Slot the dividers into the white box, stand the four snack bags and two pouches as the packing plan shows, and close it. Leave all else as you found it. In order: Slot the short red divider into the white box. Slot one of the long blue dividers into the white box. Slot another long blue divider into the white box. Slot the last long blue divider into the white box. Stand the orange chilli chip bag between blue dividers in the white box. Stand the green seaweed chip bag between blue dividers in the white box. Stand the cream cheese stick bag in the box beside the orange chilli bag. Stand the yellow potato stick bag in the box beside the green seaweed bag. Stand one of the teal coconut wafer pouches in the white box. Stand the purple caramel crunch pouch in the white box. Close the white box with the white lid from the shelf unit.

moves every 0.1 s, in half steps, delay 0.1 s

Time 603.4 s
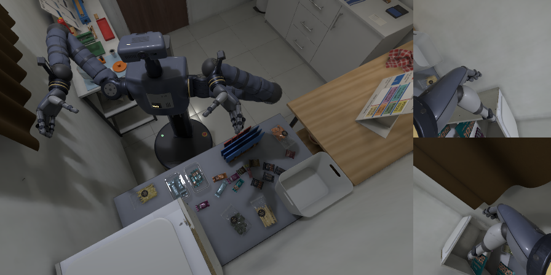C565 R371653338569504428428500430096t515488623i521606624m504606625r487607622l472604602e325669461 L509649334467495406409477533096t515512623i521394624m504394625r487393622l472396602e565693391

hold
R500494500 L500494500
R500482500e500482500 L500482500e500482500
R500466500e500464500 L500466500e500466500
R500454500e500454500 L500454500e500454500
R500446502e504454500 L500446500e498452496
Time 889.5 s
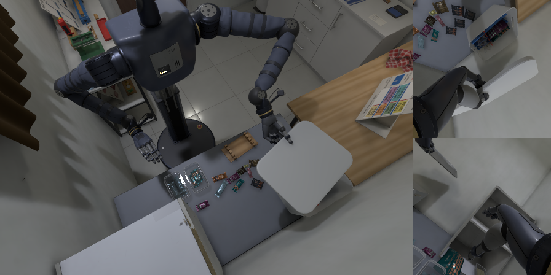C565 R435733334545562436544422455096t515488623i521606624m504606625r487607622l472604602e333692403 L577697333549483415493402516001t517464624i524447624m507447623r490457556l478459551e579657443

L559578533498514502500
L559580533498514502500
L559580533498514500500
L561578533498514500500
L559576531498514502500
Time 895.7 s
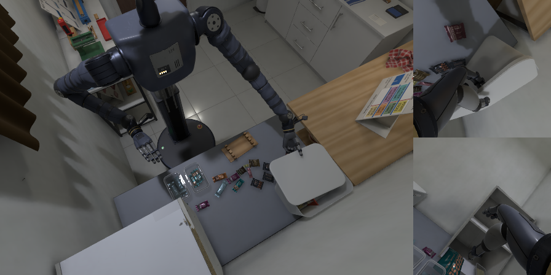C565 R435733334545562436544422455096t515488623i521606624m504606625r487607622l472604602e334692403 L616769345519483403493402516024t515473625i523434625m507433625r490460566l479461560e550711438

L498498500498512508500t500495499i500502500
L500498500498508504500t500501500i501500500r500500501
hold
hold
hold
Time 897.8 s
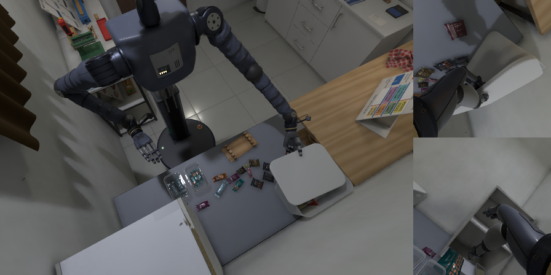C565 R435733333545562436544422455096t515488623i521606624m504606625r487607622l472604602e334692403 L615768345514483403498402517001t516464624i524448626m505448624r490460562l479461556e552709436

L500484500r500500497l500500498
L500482500
L498486500m498514492r500499497l500500498
L498490500
hold
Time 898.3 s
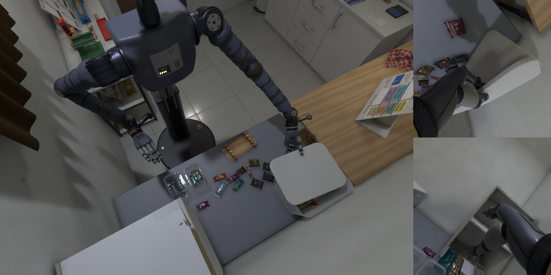C565 R435733334545562436544422455096t515488623i521606624m504606625r487607622l472604602e334692403 L615765345514483402498401517001t516464624i524448626m507447624r490460558l479460553e553709440

Lr499499499l500499499
hold
L500498500
Lr500499499l500499499
L500498500498498500500
L498500500498496500500
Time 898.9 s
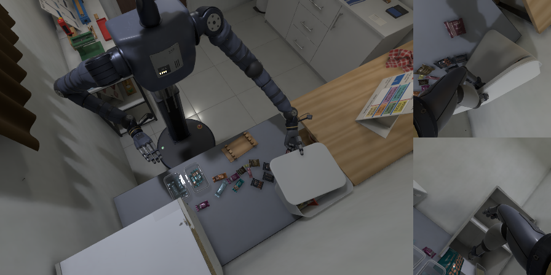C565 R435733334545562436544422455096t515488623i521606624m504606625r487607622l472604602e334692403 L615764345514483402498402517001t515464624i524448626m507447624r490458557l478459551e553709440

L496500502498492500500
L496500502498490502500
L498500502498490502500
L498500502500488502500
L498502502500490502500
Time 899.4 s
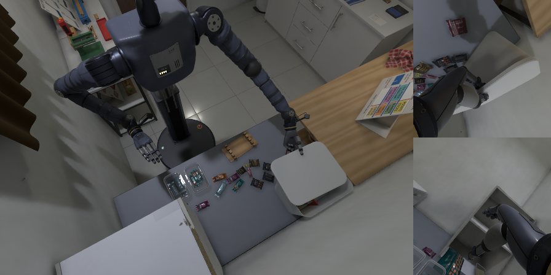C565 R435733334545562436544422455096t515488623i521606624m504606625r487607622l472604602e334692403 L615765345521482404498402518001t515464624i524448626m507447624r490458556l478459551e551710443

L498500500498494500500
hold
hold
Lt503465482r500499499
hold
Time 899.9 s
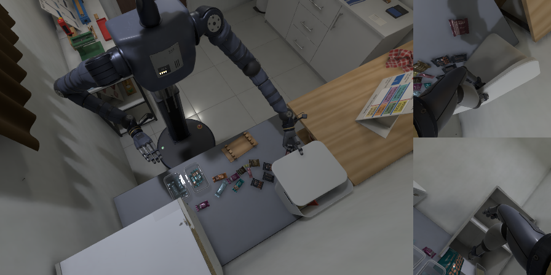C565 R435733333545562436544422455096t515488623i521606624m504606625r487607622l472604602e334692403 L615765346525482405497402518001t515464624i524448626m507447624r490458556l478459551e551711445

hold
L500502500
L500506500
L500510500498498502500
L498510498
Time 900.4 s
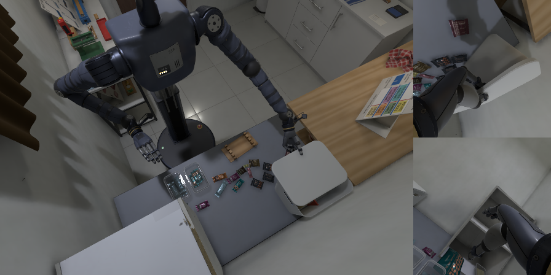C565 R435733334545562436544422455096t515488623i521606624m504606625r487607622l472604602e334692403 L615766346526482405497402517001t515464624i524448626m507447624r490457556l478459551e550711444

L498508498
L500504498500500500500t502473489i496515494m499510495
L500502500t500490497i499505498m500504498
L500502500t500501500i500499500m500499500
L500504500t500502499i501496500m500498500
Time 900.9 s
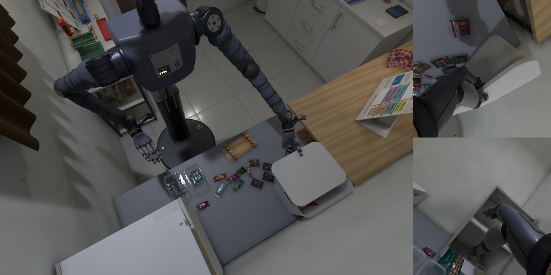C565 R435733334545562436544422455096t515488623i521606624m504606625r487607622l472604602e334692403 L615768345527482405498402518003t515465625i523448626m507447624r490457556l478459551e549712441

L500506500t500499499i500499500m500499500
L500508498t500499499i500499500m500499500
L498508498t500503500i499494500m500494500r500500501l500500501
Lt501510500i499489499m500487501r500501504l500500503
L500504500t501510500i500487500r500503505l500501503
